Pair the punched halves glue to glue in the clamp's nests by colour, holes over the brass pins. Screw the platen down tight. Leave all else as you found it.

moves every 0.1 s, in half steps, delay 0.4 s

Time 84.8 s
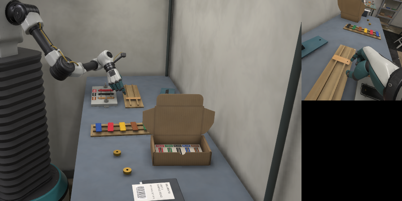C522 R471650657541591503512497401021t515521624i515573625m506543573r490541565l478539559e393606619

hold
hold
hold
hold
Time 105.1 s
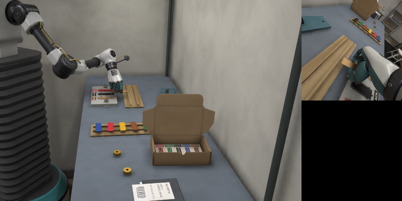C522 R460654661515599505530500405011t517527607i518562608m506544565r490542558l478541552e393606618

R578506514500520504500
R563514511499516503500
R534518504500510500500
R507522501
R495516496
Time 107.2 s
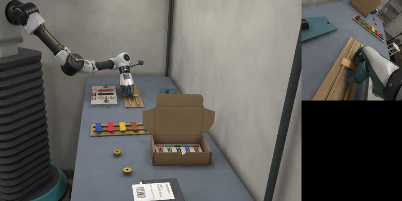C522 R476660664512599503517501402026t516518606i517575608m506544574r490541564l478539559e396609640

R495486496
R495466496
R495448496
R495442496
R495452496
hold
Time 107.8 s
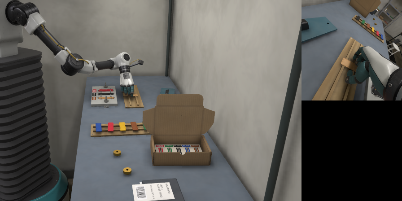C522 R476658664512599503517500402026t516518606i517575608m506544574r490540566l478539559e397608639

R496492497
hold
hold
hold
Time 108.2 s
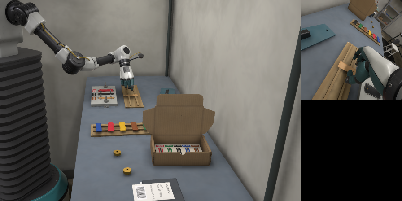C522 R475649664512599503517500402026t516518606i517575608m506544574r490540566l478539559e399606636

Rt501499504i499503505
Rt502492513i498513514
Rt499482517i498523516
Rt497474512i500525509
Rt499479505i501515502
Rt500487500i501506499
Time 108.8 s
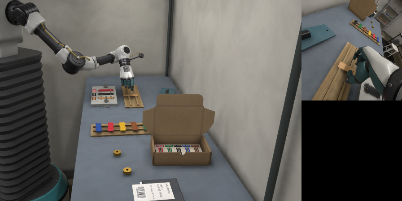C522 R476649664512599503517501402028t517517608i516577611m506544574r490540566l478539559e399605636

Rt500495499
hold
R495496496501500497500t499506501i500495501
R496500497500502488500t500514502i500488501
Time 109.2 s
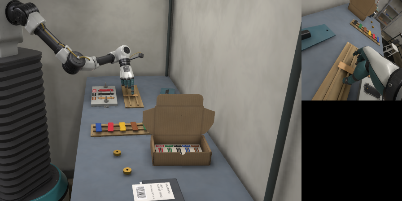C522 R476649664512599503517501402066t515493624i515604624m506544574r490540566l478539559e399605636

R496502497499504478500t500515501
R497506499499504473500
R497504499500504475500i500493499
R497504499502502483500t500503498i500491499
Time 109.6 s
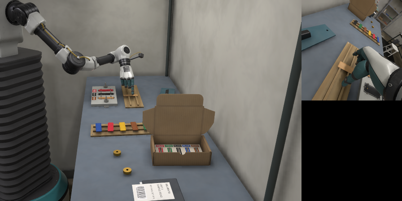C522 R476649664513599503517500402066t515490623i515599626m506544574r490540566l478539559e399606636

R496500497500500491500t500510500i500490500
Rt500512500i500488500
Rt500511500i500495500
Rt500508500i500495500
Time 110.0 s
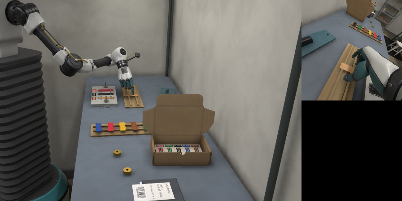C522 R477651664529596502515498401046t515504625i515587626m506544574r490540566l478539559e395609634

Rt500501500i500496500
Rt500503499i500491499m500500497r500500497l501501498
Rt500501500i500498500m500499500r500501500l500501500
Rt500506499i500495499m500500499r500500499l500500499
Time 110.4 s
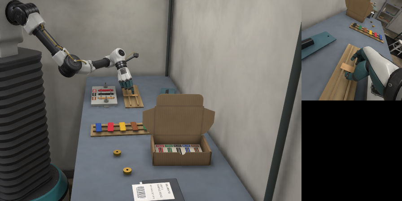C522 R477651664531595502515497401029t515515624i515576626m506544574r490540566l478539559e395609634

R498506496501500502500t500501500i500503500m500500502r500500502l500500501
R501522497500500509500
R499530498500500512500
R497528499499500510500
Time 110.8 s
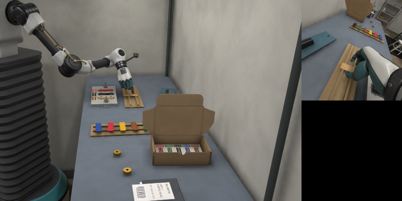C522 R477651664531595502515497401022t515520624i515570625m506543573r490540565l479539559e395609634

R496516497
R496506497
hold
hold
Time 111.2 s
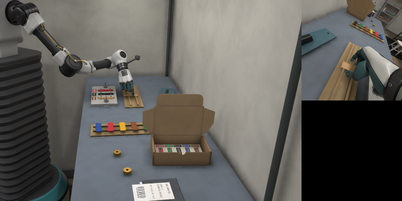C522 R477656664525597501515497401022t515521624i515572625m506544574r490540566l478539559e395610639

R496498497t500499501
Rt500505500i500496500
Rt500511500i500490500
R495498496i500490500
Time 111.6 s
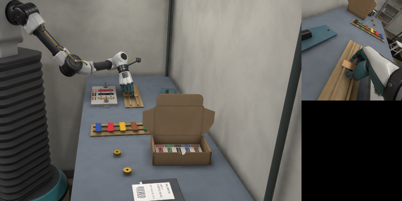C522 R477657664524597501515497401022t515521624i515573625m506544574r490540566l478539559e395610639

Rt500503500i500498500r500500499
Rt500506498i501495498m500500497r500500497l501500498
Rt500507498i501494498
Rt500509498i501493498m500500497r500500497l501500497
Rm500500497r500500497
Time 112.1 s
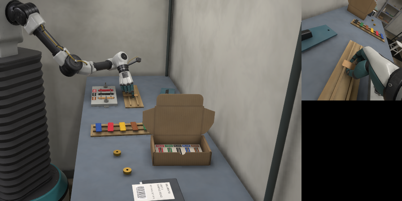C522 R477657665524597501515497401012t516528624i515566625m506544574r490540566l478539559e395610639

Rt500505499i500496499m500500497l500500498
Rt500503500i500497500m500500497r500500497l500500498
Rm500500497r500501498l500501498
Rm500500499l500501499
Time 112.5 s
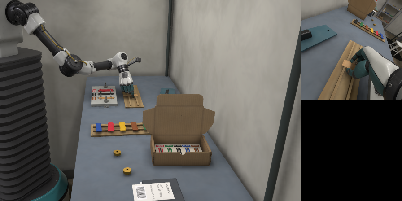C522 R477657664524597501515497401011t516529624i516565625m506544570r490540562l479539556e395610639

R498490496501500497500
R501478497502500492500
R504470498502500483500
R508474498505500472500
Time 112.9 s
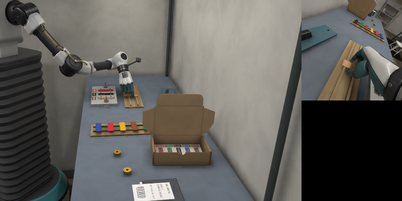C522 R477657664524597501515497401011t516529624i515566625m506544567r490541560l479540554e395610639

R511482499506502465500
R512490498506502460500
R512494500506500460500
R513496499506500460500
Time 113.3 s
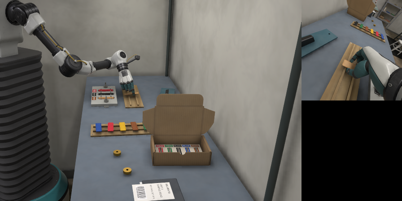C522 R479653665534594503515498401011t516528625i515566625m506544567r490541560l479540554e394610636

R509500500507502462500
R504510498506500465500
R496512497504500475500
R489506497
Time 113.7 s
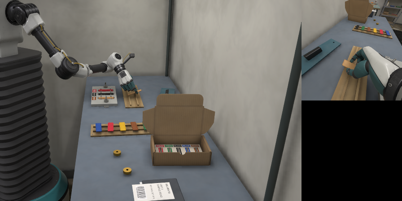C522 R483652665556583506514498401011t516528625i515566625m506544567r490541560l478540554e391612633

R489498497
R489496497
R491494496
R489490497
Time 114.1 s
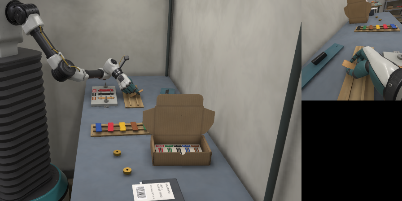C522 R484653666571569508513498401011t516528625i515566625m506544567r490541560l478540554e386615632

R488486495
R484482495
R481480494
R477478495
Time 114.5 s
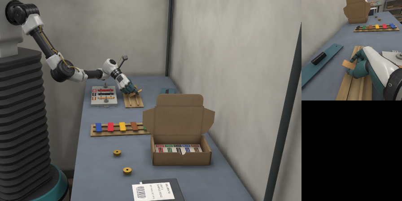C522 R483653665571569508513499401011t516528625i515566625m506544567r490541560l478540554e386615630

R474478494
R468480492
R468484492
R467488493
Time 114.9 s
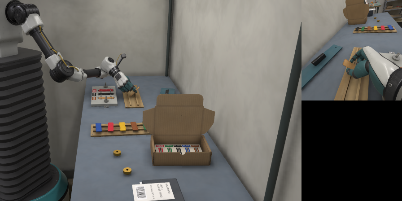C522 R480650665571570508513499401011t516528625i516566625m506544567r490541560l478540554e386615628

R467492493
R467496493
R471502493
R472504495
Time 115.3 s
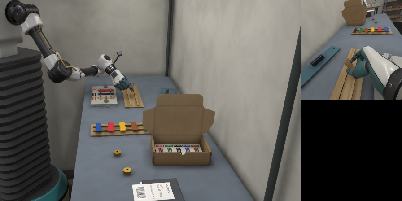C522 R474646664571570508513499401011t516528625i516566625m506544567r490541560l478540554e384614622

R474508494
R474508494
R477510495
R478514494
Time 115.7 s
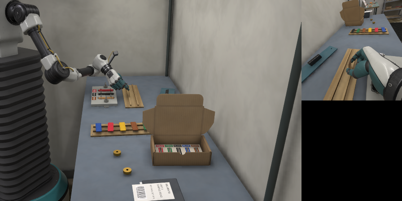C522 R469647663571569508513499401011t516528625i516566625m506544567r490541560l478540554e382615620

R479518495
R482518496499500498500
R484500495
R481470494
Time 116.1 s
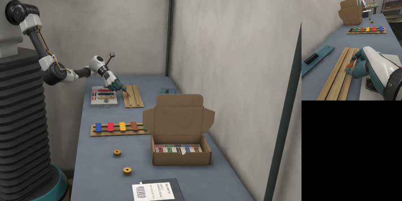C522 R464650662571570508513499401011t516528625i516566625m506544567r490541560l478540554e378616618

R467452486
R438458470501500502500
R415472458
R404484450499500503500
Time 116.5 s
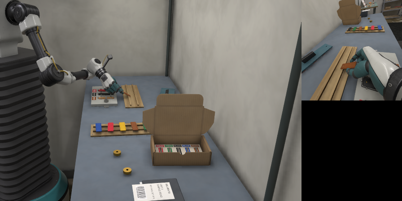C522 R461651662572569508513498401011t516528625i516566625m506544567r490541560l478540554e375618618

R421494459
R454498475
R484500491
hold
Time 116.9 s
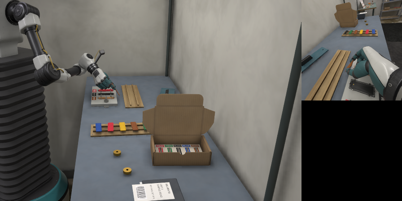C522 R448644656571570509513499401011t516528625i516566625m506544567r490541560l478540554e373613608

hold
hold
R496496497
hold
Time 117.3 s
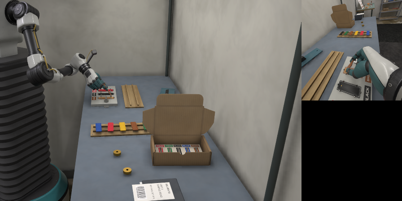C522 R440643652571570508513498401011t516528625i516566625m506544567r490541560l478540554e368611601

hold
hold
hold
hold
R499500498
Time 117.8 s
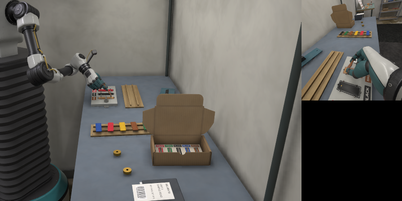C522 R440643652571570508513498401011t516528625i516566625m506544567r490541560l478540554e368611601

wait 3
R506500499
R513504499500498500500
R513508499
R504512498
R491512496
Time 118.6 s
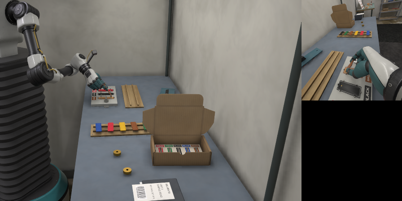C522 R440644652571570508513498401011t516528625i516566625m506544567r490541560l478540554e368612601

R484512495
R482512496
R482512496
R484514495
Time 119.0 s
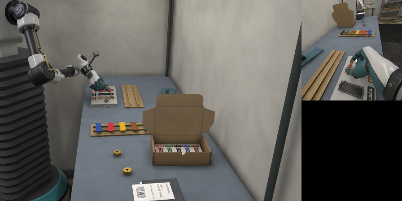C522 R442646652570571509514498401011t516528625i516566625m506544567r490541560l478540554e368612602

R485514494
R486516496
R487514498
R489516497
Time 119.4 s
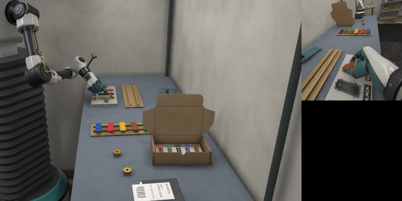C522 R439649652570570509514498401011t516528625i516566625m506544567r490541560l478540554e363614602

R490516499
R491518496
R492516498t500502499i500498499m500500501r500500501
R495510498t500501500i500499500m500500501r500500501
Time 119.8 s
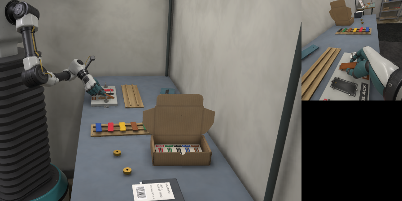C522 R437652651570570509514498401011t516528625i516566625m506544567r490541560l478540554e360616603

Rt500499500i500501500m500500499r500500499
Rt500496500i500503500m500500499r500500499
Rt499494500i500505500
Rt499495500i500504500
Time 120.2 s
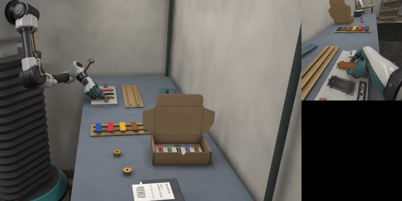C522 R436656651570570509514498401012t516528624i515566625m506544568r490541560l478540554e357617604

Rt499496500i500502500
Rt499497500
Rt499497500
hold
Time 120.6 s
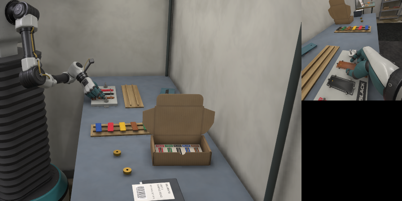C522 R436656651570570509514498401017t516525624i515571626m507544567r490541560l478540554e357617604

Rt499497501
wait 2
R499480498t498494500i500503500m500500503r500500502l500500502
R499462498t498491500i500505500m500500505r500499503l501498503
R499448498t499494500i500505500m500500506r500498503
R496448497i500505500r500499503l501499503
R496448497t501498500i500505500l500500502
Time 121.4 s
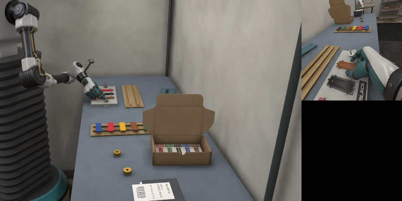C522 R436656651570571509514498401020t516522625i515571625m507544567r490541560l478540554e357616603

R496454497m500500501
R497468499r500501501l500500501
Rr500501501
Rr500501501
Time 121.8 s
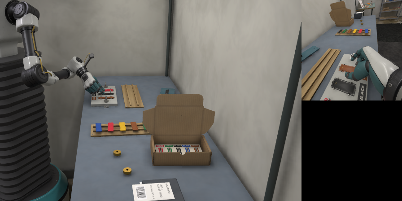C522 R436646651570571509514498401031t514515625i515578625m507544573r490539564l479539558e363613600

R498500496r500500501
hold
B503497500
B512489501
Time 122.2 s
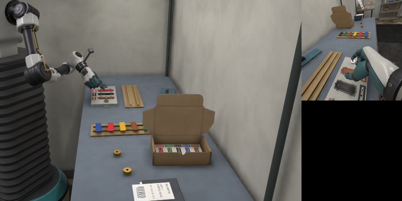C522 R436641651570571509514498401033t515514625i515580625m507544574r490540565l479539559e365611599

B524478502
B534469503
B538465504
B535467504
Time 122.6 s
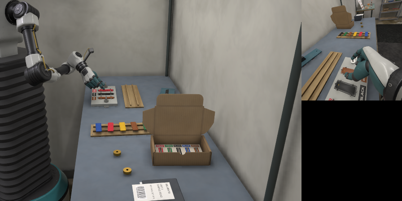C522 R437641652571570509514498401033t515514625i515580625m507544574r491540566l479539559e368611600

B526476502
B513488501
hold
hold
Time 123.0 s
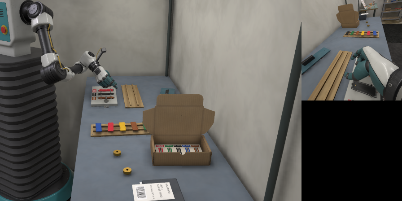C522 R459642660570571509515498401033t515514625i515580625m507544574r491540566l479539559e387611607

hold
hold
hold
hold
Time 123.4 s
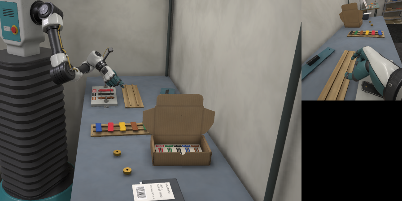C522 R461641661570570510515498401033t515514625i515580625m507544574r491540566l479539559e391611608

hold
hold
hold
hold
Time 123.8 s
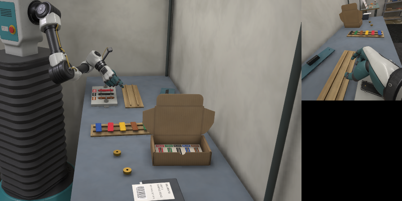C522 R462641662570571510515498401033t515514625i515580625m507544574r491540566l479539559e391611608

R539502504500506500500t500497500i500503500
R578506509500510500500t500494500i500506500
R601506513500514500500i500505500
R598506512500514500500t500494500i500505500
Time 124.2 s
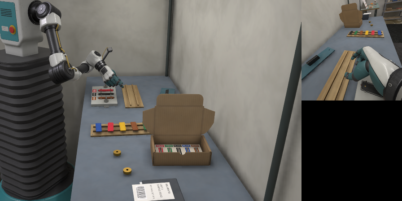C522 R461641661570570510515498401033t515514625i515580625m507544574r491540566l479539559e391611608

R596504513500514500500i500504500
R594504512500514500500t500494500i500505500
R595506511500514500500i500504500
R595508511500514500500t500494500i500505500
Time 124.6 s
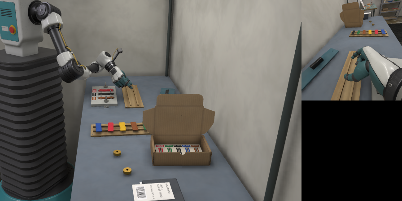C522 R479643664571571503507498400042t515508625i515586625m507544574r491540566l479539559e404610617

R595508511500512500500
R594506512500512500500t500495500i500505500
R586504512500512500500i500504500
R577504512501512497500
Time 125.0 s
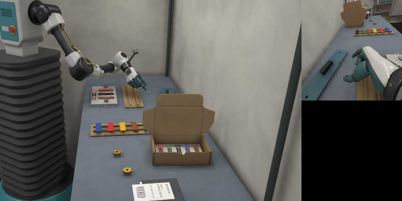C522 R497645666570571497498498400050t515502625i515591626m507544574r491540566l479539559e411612628

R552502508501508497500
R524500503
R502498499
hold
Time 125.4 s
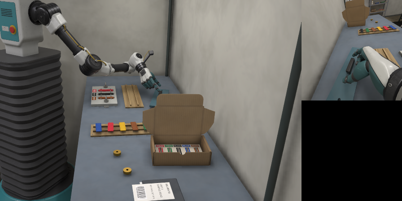C522 R519647669570571490487498401059t515497625i515597626m507544574r491540566l479539559e421610653

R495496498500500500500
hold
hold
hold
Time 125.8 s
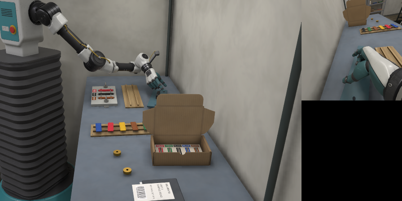C522 R522647670570571489486498401059t515496625i515598626m507544574r491540566l479539559e422608658

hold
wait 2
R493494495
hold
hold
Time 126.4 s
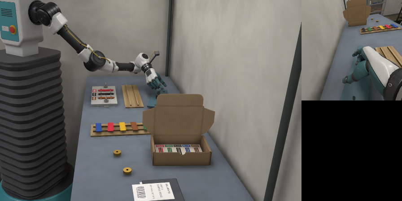C522 R523647670570571489486498401059t515496625i515598626m507544574r491540566l479539559e423608659

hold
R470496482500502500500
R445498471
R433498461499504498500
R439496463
